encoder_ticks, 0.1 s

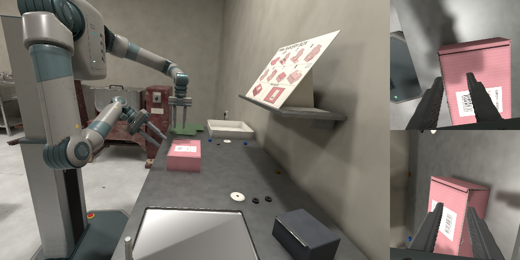R joints 8 20 -73 129 -39 -102 -19, 406 -64 140, 77 -11 -63, -62 9 -78, 40. L joints 73 33 -98 113 70 -77 -16, 501 106 172, -1 -7 -100, 99 -14 0, 40. Torso joints 880. Base. Camera 452 -927 461, 13 95 -28, 99 -12 6
2138,2271,1213,3518,1607,893,1835,40,2875,2425,937,3335,2849,1176,1870,40,880,0,0,2048

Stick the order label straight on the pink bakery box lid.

2156,2331,1314,3620,1772,845,1779,40,2887,2527,950,3350,2890,1204,1775,40,880,0,0,2048
